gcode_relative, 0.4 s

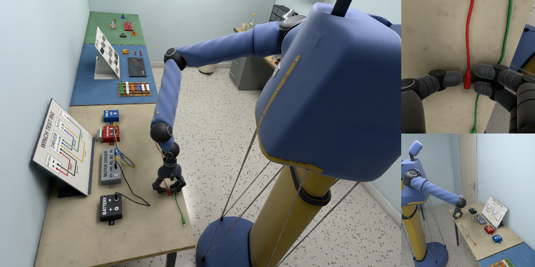R 498 69 10, -3 6 -100, -91 -42 0, 18, tips 0 -21 159, 15 19 161, -15 20 160. Base. Camera 407 807 1017, -1 -77 -64, -99 -9 13

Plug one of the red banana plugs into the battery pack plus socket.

G91 G1 X0.0 Y-0.1 Z-7.8 A0.0 B0.0 C0.0 S18.1
